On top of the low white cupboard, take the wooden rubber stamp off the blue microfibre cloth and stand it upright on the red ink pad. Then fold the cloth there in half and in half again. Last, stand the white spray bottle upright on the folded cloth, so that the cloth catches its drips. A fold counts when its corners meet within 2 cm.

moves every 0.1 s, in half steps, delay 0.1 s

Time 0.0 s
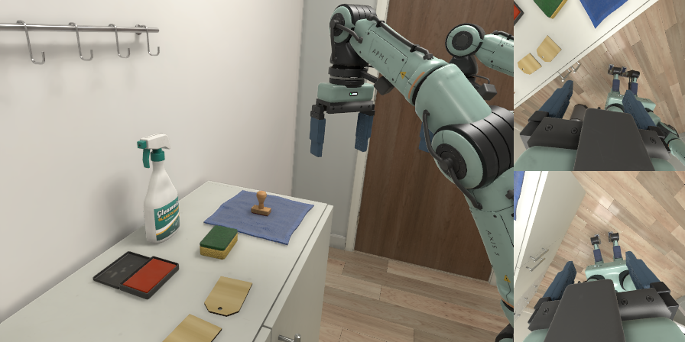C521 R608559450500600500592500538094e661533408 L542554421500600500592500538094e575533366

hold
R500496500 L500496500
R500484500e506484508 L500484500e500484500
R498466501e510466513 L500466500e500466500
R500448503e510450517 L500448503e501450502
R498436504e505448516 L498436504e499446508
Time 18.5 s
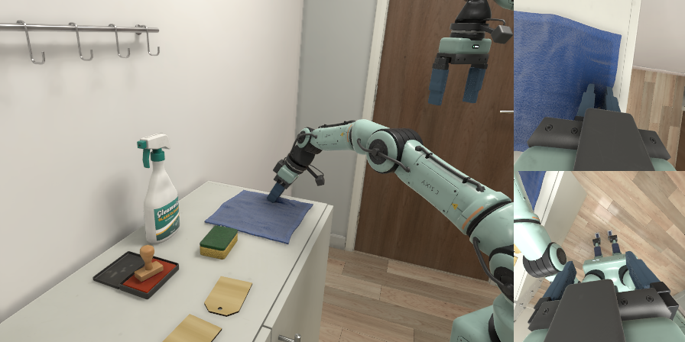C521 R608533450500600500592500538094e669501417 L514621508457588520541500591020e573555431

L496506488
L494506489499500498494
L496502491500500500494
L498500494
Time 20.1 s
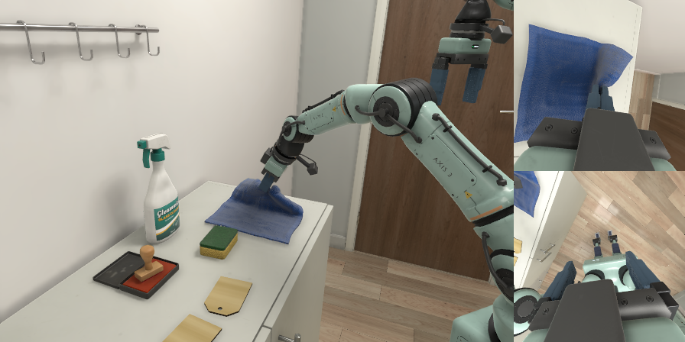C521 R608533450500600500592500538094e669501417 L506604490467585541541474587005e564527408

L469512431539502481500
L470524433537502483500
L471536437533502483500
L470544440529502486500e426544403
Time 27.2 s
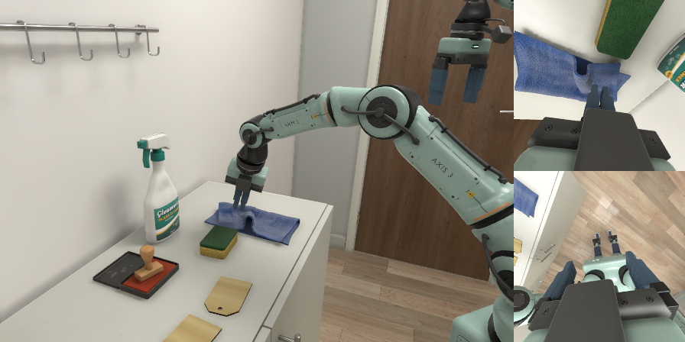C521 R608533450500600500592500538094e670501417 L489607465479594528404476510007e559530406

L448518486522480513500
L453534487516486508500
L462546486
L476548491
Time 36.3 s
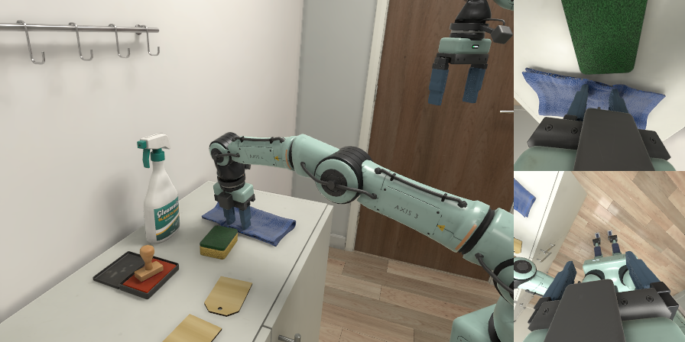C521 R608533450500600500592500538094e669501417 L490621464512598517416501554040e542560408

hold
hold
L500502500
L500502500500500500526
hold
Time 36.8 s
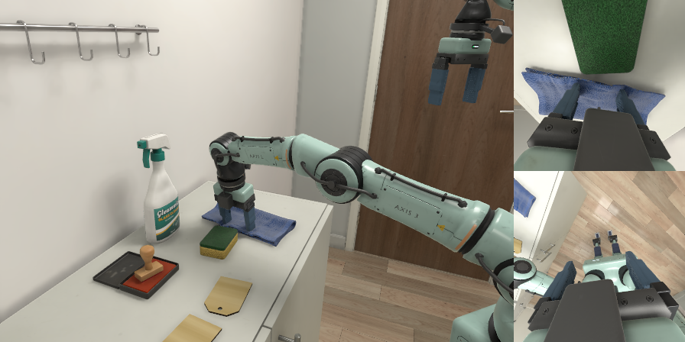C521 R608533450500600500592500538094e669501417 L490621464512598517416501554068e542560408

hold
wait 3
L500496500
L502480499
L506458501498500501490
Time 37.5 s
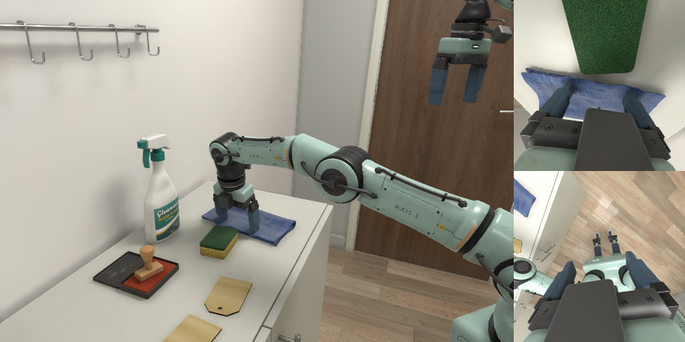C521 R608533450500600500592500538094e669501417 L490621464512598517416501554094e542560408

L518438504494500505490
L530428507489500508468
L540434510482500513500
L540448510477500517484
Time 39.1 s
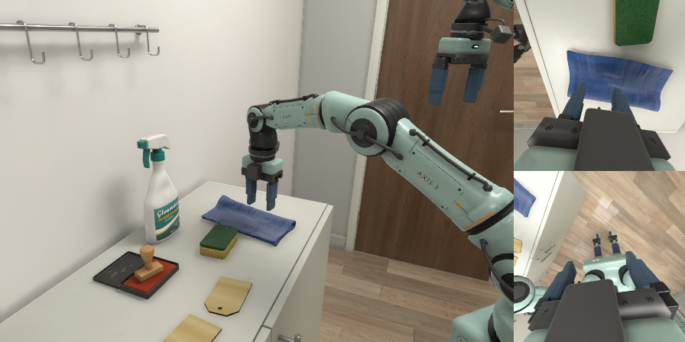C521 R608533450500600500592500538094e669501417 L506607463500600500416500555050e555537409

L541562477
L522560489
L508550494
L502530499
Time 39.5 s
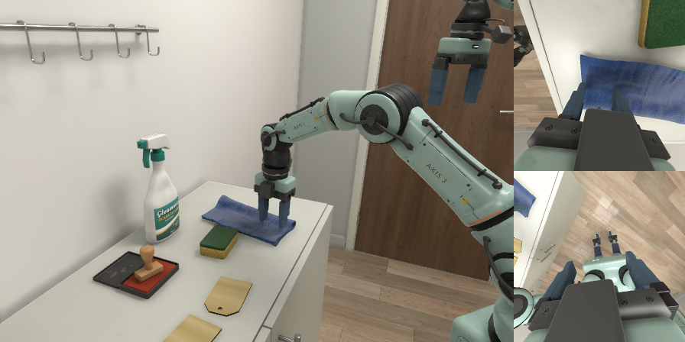C521 R608533450500600500592500538094e669501417 L513617460500600500417500556050e558531406

hold
hold
L500500500
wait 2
L500506500
L500510500
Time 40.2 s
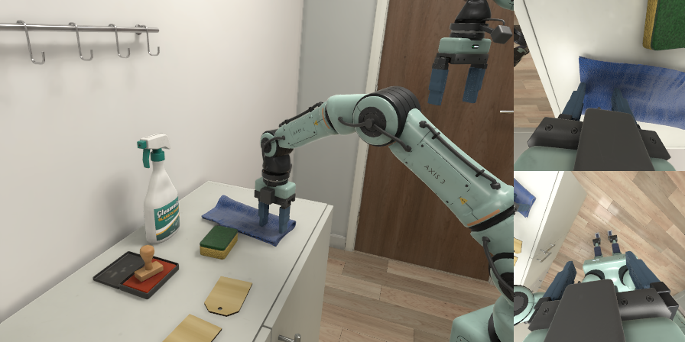C521 R608533450500600500592500538094e670501417 L513620460500600500417500556050e557532407

L500514500
L500514500
L500514500
L500514500
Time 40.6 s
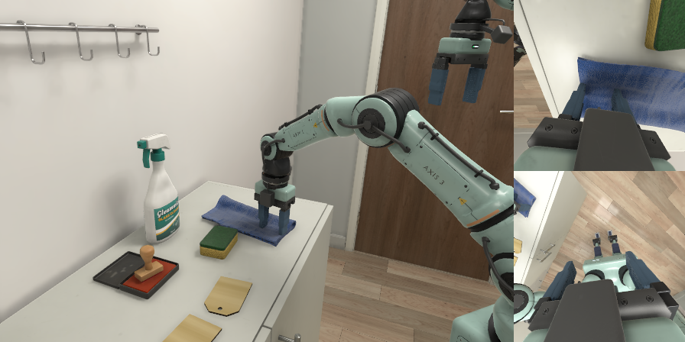C521 R608533450500600500592500538094e670501417 L513622460500600500417500556050e557533407

L500500500
L500498500
hold
hold
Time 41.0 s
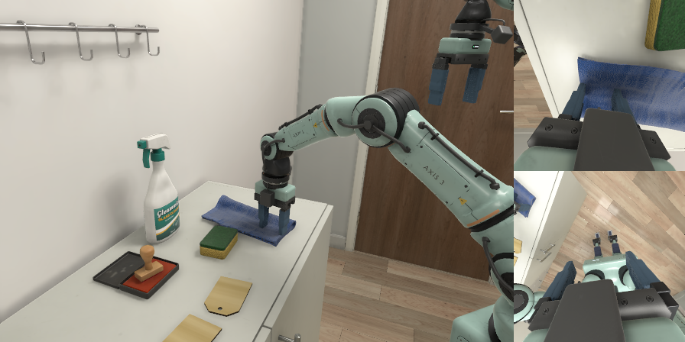C521 R608533450500600500592500538094e670501417 L513622460500600500417500556050e557533407

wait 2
L497504502
L495506504500500500492
L492506506
L492506506500500500492
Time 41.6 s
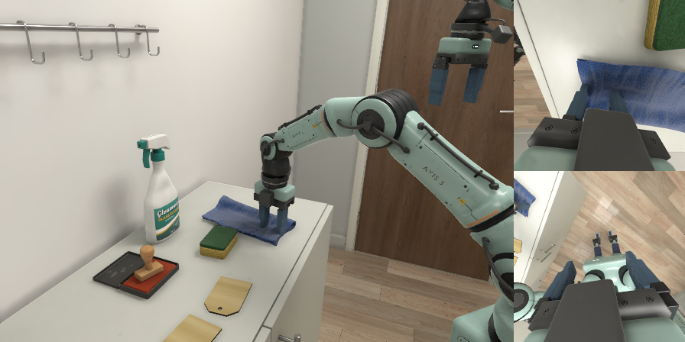C521 R608533450500600500592500538094e669501417 L513622460500600500417500556042e557533408

L490504507
L490504507500500500492
L488504507
L489504506500500500492
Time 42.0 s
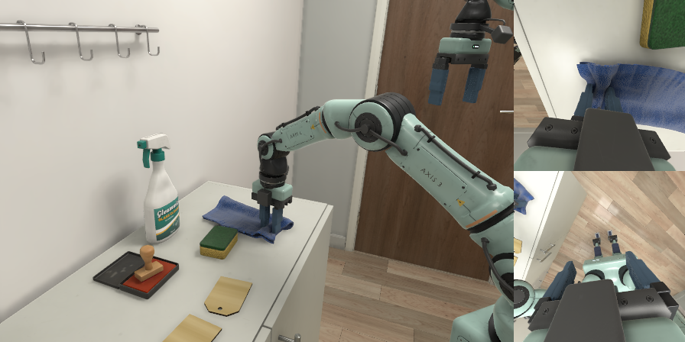C521 R608533450500600500592500538094e670501417 L511622461500600500417500556026e556535408

L489504506
L490504507498500501491
L492502506498500501491
L495502504500500500495
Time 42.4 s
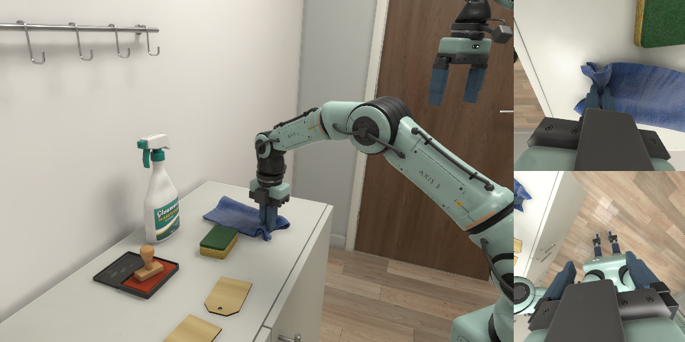C521 R608533450500600500592500538094e670501417 L509621462500600500417500556010e555536409

L496502501500500500495
hold
hold
L508496494
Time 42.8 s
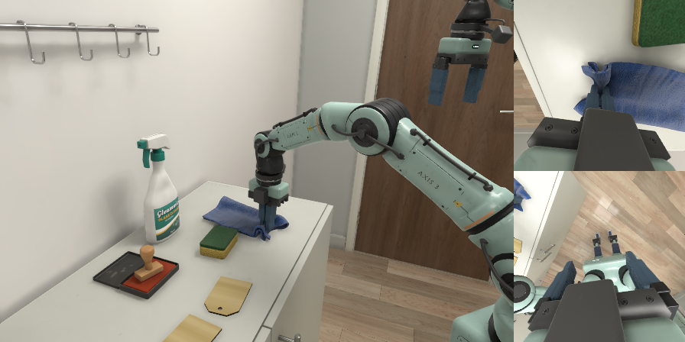C521 R608533450500600500592500538094e670501417 L509621463500600500417500556008e555537410

L519488486
L538482474
L549478466
L555478464
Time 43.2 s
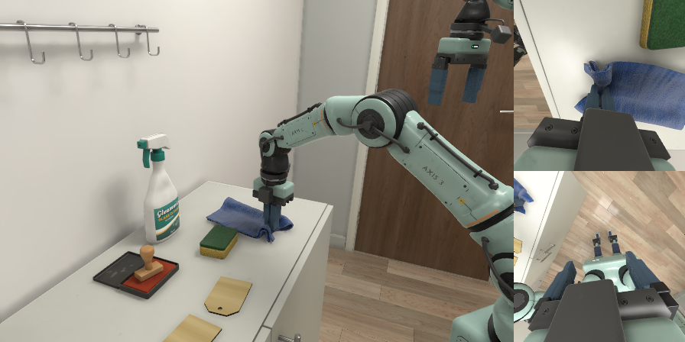C521 R608533450500600500592500538094e669501417 L513619460500600500417500556008e557533408

L551482465
L543486471
L533490478
L520494487
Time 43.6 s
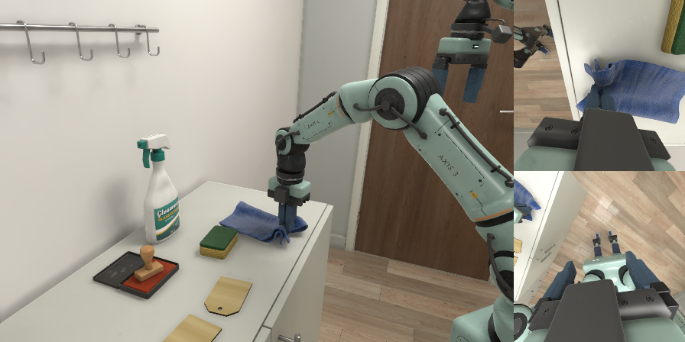C521 R608533450500600500592500538094e669501417 L522616454500600500417500556008e561523401

hold
hold
hold
hold
L489490508
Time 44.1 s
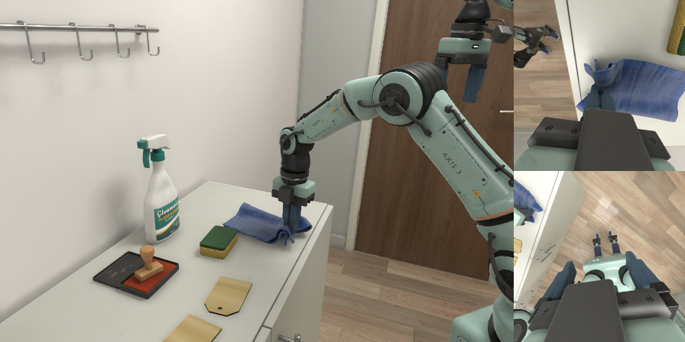C521 R608533450500600500592500538094e669501417 L524616453500600500417500556008e563521400

L477480517
L465460523
L460450527500502500500
L449452532503504500500
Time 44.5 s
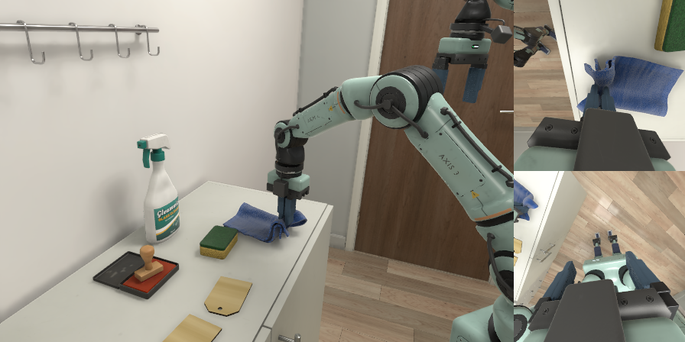C521 R608533450500600500592500538094e670501417 L520611456500600500417500556008e562522401

L444472539
L440502540501504502500
L443528540
L453544535501504502500
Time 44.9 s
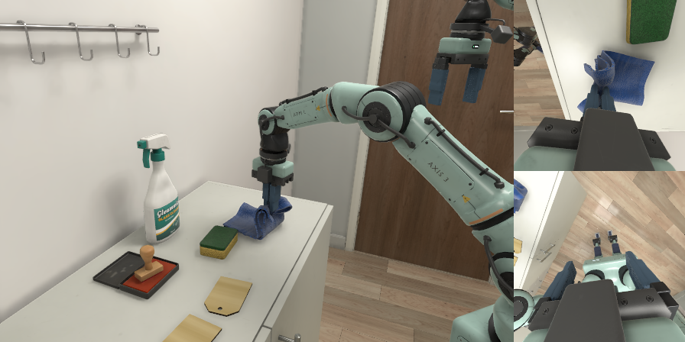C521 R608533450500600500592500538094e670501417 L510607462500600501418499558008e558529406

L464550529
L479542523
L487532517
L494518509
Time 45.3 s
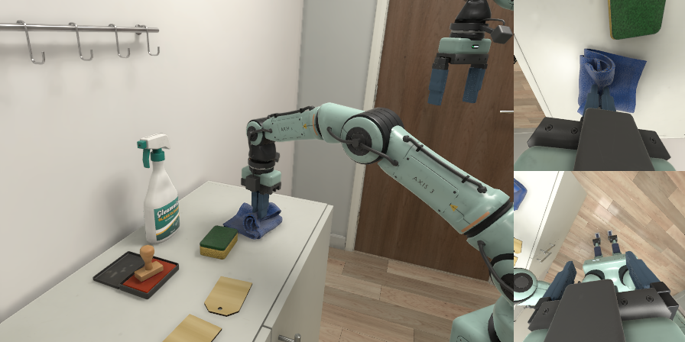C521 R608533450500600500592500538094e670501417 L504615467499600501419499559008e554542412

hold
hold
hold
L500500503501502502500
L498500504500502500509
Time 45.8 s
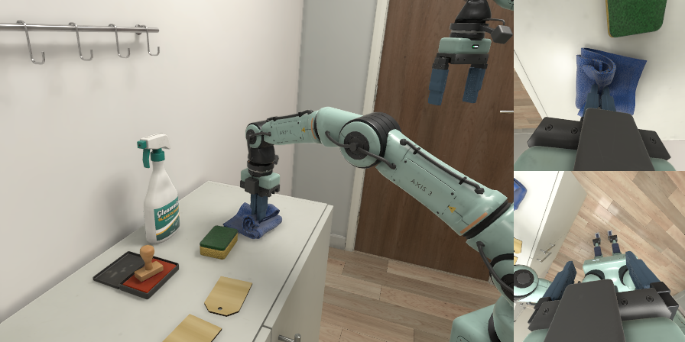C521 R608533450500600500592500538094e669501417 L503617468499600501419499559008e553544413

L495500506
L490500507500500500514
L489500508
L490498507501500502508
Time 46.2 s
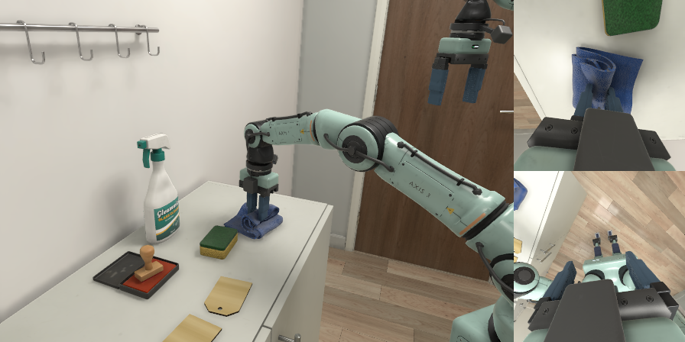C521 R608533450500600500592500538094e670501417 L502617469499600501419498559027e553546414

L490494507
L492488506
L491470504501500502500
L492454503502502503504
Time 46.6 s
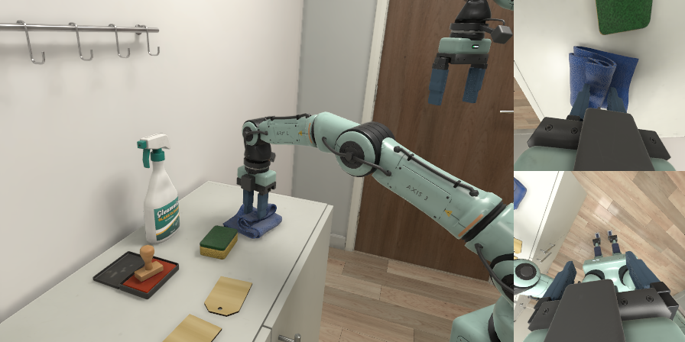C521 R608533450500600500592500538094e670501417 L500615470498600502419498559035e552549415

L493442500504510505500
L496444498502520503506
L496454495501530502500
L498466494498536501507
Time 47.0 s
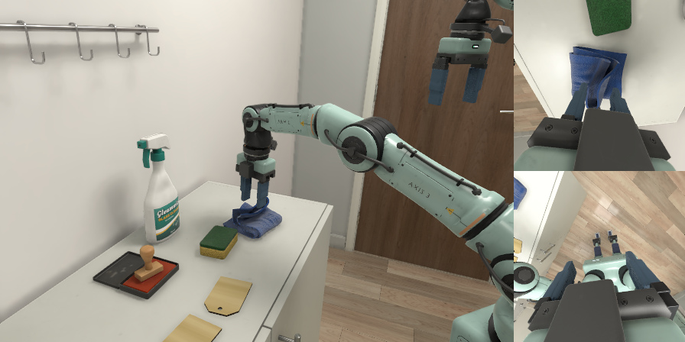C521 R608533450500600500592500538094e669501417 L499606470496600503424495565045e553547414

L498470494500540503500
L498472494498540501504
L499474496498536501500
L498480494498532501503
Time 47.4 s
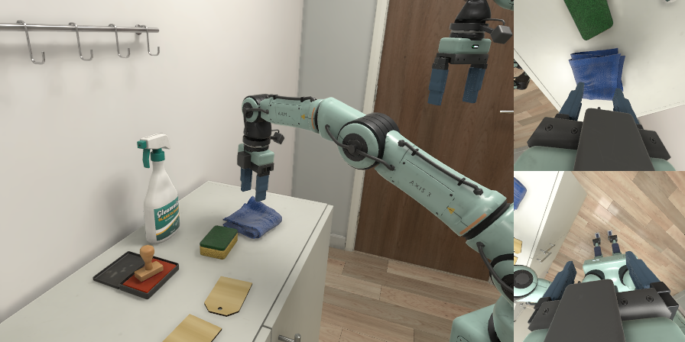C521 R608533450500600500592500538094e669501417 L499600469496600504442495582056e553545412

L499486496498526501500
L499488496500518500500
L500494497500510500500
hold
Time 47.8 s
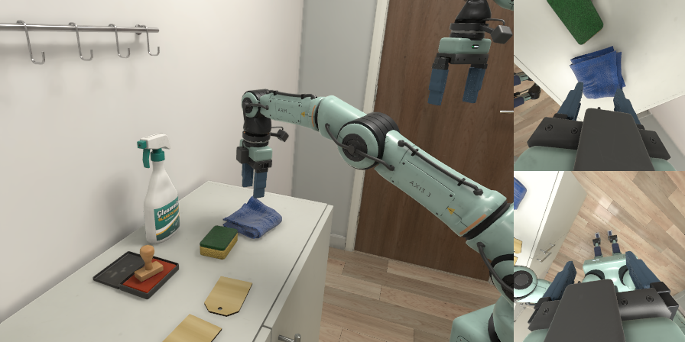C521 R608533450500600500592500538094e669501417 L499597468496600504455495589059e552545412

hold
hold
L499506496501492502500
L502514489504484502500
L502522479505476504500
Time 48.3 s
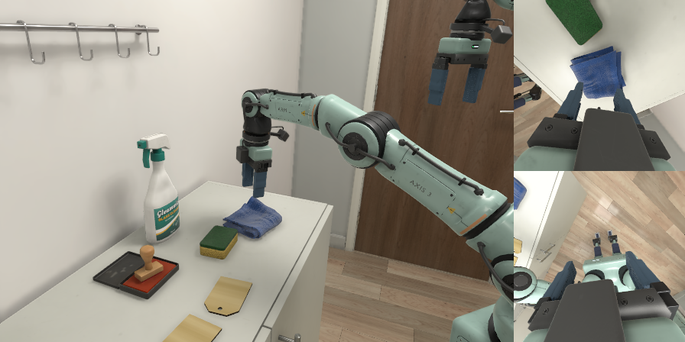C521 R608533450500600500592500538094e670501417 L499597468496600504456495589059e553543411

L504528472506470505500
L503532468506466505500
L505532466509464506500
L505532466509464506500
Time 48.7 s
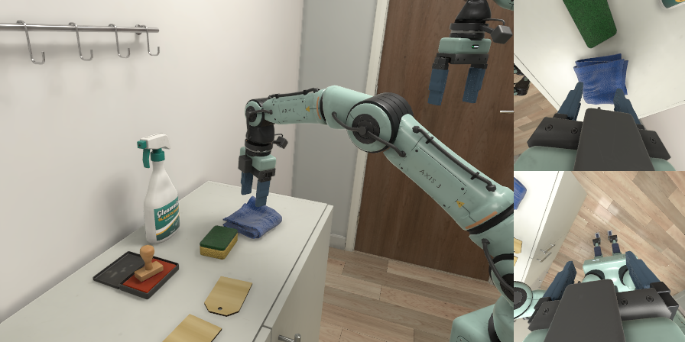C521 R608533450500600500592500538094e669501417 L499602464492599507441490580059e555533406

L506532468509466506500
L505530469506468505500
L503526473505470504500
L502520479505476504500
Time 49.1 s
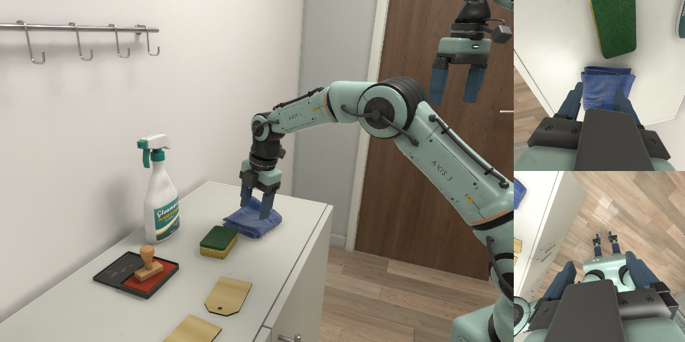C521 R608533450500600500592500538094e669501417 L500608458487599510425484565059e557526401

L501516484504484502500
L501508492503492500500
hold
hold
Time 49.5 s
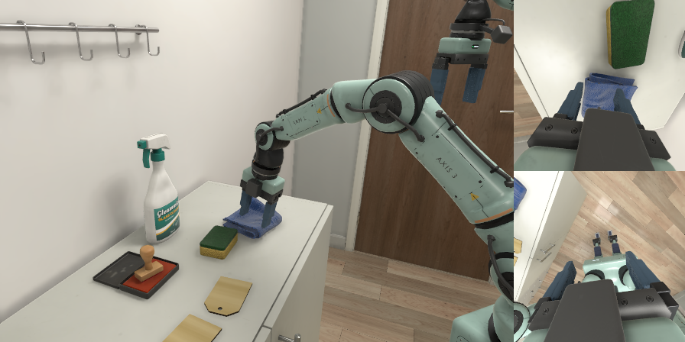C521 R608533450500600500592500538094e669501417 L501611455484598511419481555059e558524400

L500512500
L500526500498500501500
L501540502
L501544502
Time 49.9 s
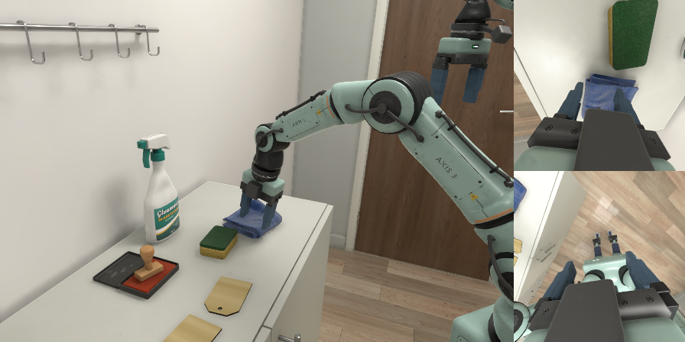C521 R608533450500600500592500538094e670501417 L501613455484598511418481555059e558525400

L501540502
L502530499500500500491
hold
L502506499500500500491
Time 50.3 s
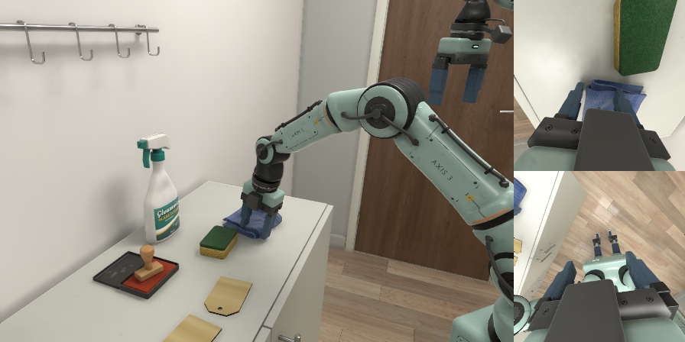C521 R608533450500600500592500538094e670501417 L501620455484598510418481555049e557527402

L503500498
L505498496500500500490
L506498495
L508498494
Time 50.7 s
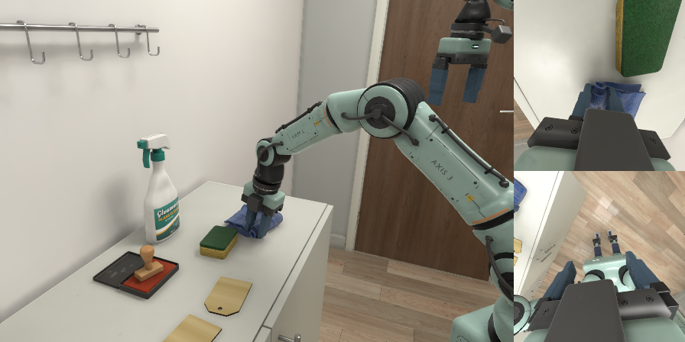C521 R608533450500600500592500538094e670501417 L501620455484598510418481555031e557527402

L506500495
hold
hold
hold
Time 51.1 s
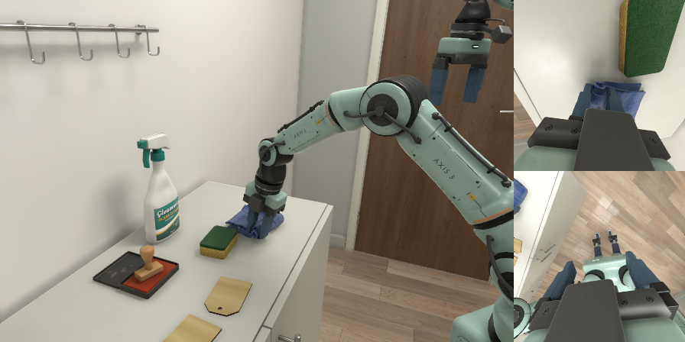C521 R608533450500600500592500538094e669501417 L502620454484598510418481555031e558526401

L503500498502500503495
L505498496506500508490
L506498495508500511500
L508498497507500510500
L504500499505500506500
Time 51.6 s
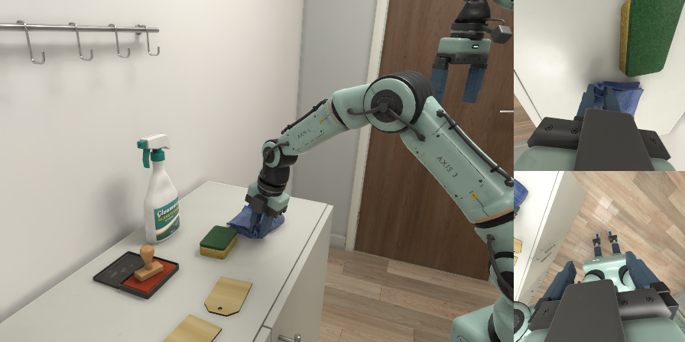C521 R608533450500600500592500538094e669501417 L503620453480597513419476554021e559524400

hold
L500500500
hold
hold
L505502496500500500511
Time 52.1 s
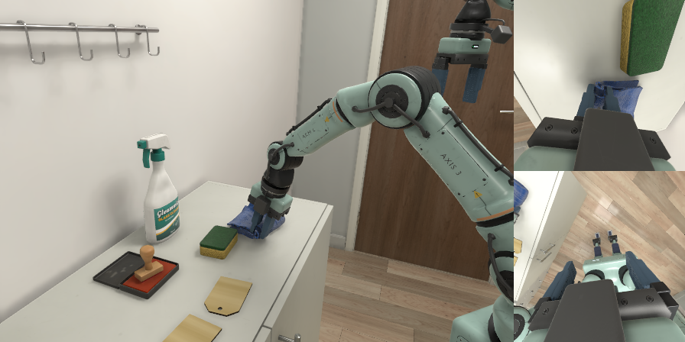C521 R608533450500600500592500538094e669501417 L504620453477596515420473553021e560522399

L508502494500500500524
L511500492
L511496492502500499503
L506480495505500496500
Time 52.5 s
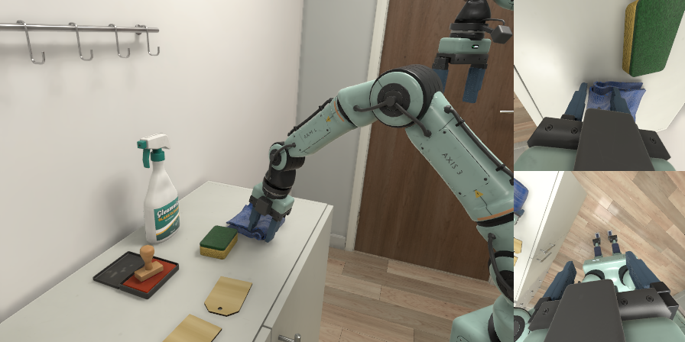C521 R608533450500600500592500538094e669501417 L505620452477596515420473553045e561521399

L494464499507502492505
L473448500510504487500
L450448500514506482506
L428464496517506480500
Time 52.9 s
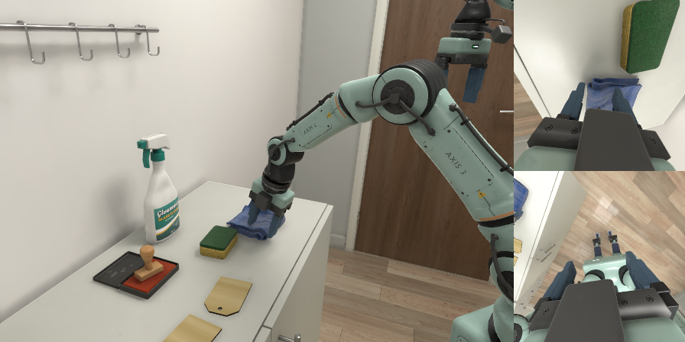C521 R608533450500600500592500538094e669501417 L504615452481596519420474553053e560519395

L416484495517506480505
L412498495517506480500
L410502497517506480504
L415502496517506483500
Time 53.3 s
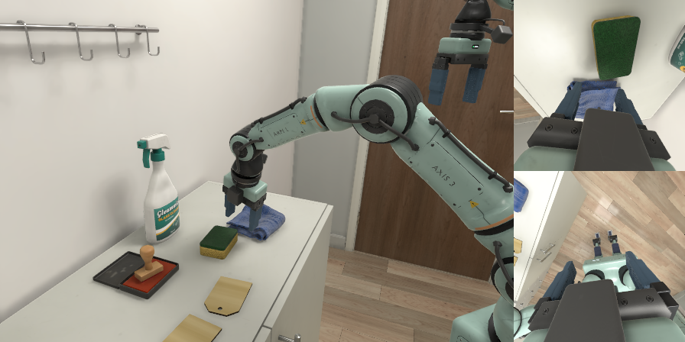C521 R608533450500600500592500538094e670501417 L490610451494595529418479554064e550527392

L425502496515504484500
L440498497512504489500
L459498498508502491500
L477498499
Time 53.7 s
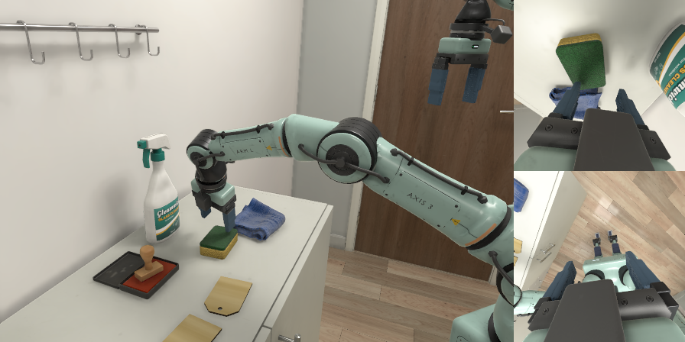C521 R608533450500600500592500538094e670501417 L477610450506592538418482555068e538545392

L491500502503500498503
hold
hold
hold
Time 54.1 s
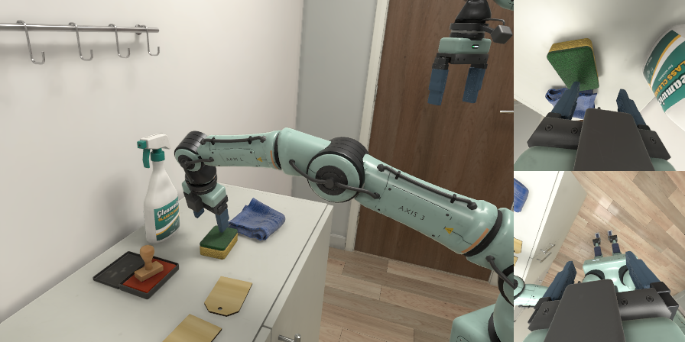C521 R608533450500600500592500538094e670501417 L474610450508591540418483555071e536552392

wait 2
L508500501493498500497
L518500501486496501500
L532500503473492500496
L540502503467490499492
